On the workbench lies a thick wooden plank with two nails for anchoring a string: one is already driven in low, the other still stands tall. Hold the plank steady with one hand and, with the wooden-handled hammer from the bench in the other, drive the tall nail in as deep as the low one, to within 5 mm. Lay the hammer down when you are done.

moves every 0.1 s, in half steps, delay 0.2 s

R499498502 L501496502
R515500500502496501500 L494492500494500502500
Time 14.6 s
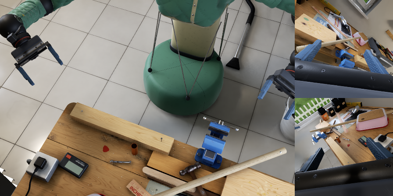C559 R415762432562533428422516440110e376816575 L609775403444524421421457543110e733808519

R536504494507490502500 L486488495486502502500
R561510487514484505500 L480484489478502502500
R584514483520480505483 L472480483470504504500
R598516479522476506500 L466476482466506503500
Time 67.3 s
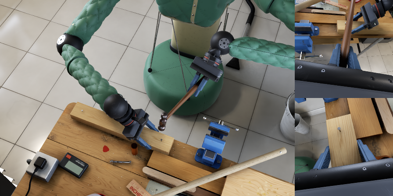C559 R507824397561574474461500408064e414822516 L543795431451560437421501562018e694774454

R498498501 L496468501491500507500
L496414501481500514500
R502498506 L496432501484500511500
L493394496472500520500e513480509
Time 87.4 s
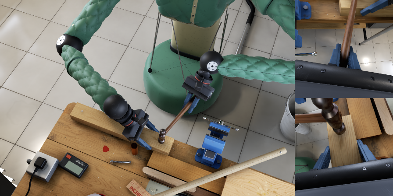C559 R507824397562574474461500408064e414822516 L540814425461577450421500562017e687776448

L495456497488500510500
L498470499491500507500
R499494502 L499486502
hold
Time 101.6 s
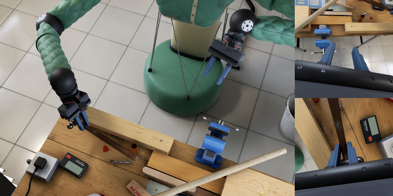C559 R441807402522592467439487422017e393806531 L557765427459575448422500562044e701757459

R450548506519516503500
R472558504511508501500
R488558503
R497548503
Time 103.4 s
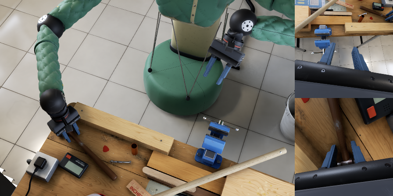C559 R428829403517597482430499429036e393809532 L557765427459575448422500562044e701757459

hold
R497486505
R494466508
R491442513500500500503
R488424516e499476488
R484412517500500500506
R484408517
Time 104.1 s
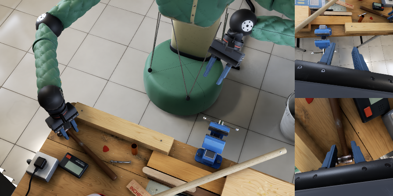C559 R427822404517597482429499429036e392806532 L557765427459575448422500562044e701757460

R486420516
R489442513
R492464508
hold
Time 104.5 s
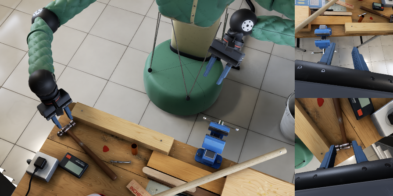C559 R424804407517597482430499429042e390799532 L557765427459575448422500562044e701758459

R499496502500500500503
hold
hold
hold
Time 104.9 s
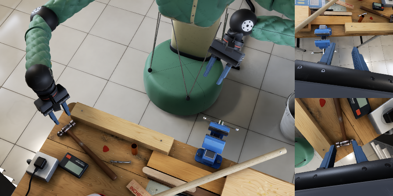C559 R423800408517597482430499429042e389796531 L557765427459575448422500562044e701758459

hold
hold
hold
R501500502
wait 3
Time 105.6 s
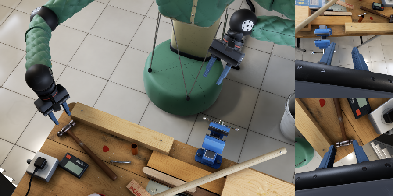C559 R423800408517597482430499429045e389796531 L557765427459575448422500562044e701758459

hold
hold
hold
hold
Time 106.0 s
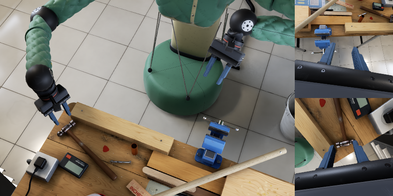C559 R423800408517597482430499429045e389796531 L557765427459575448422500562044e701758459

hold
hold
hold
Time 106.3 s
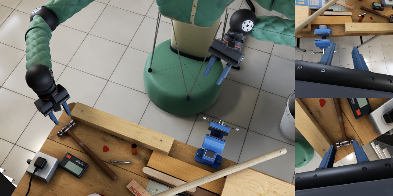C559 R423800408517597482430499429045e389796531 L557765427459575448422500562044e701758460

hold
hold
hold
hold
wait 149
done
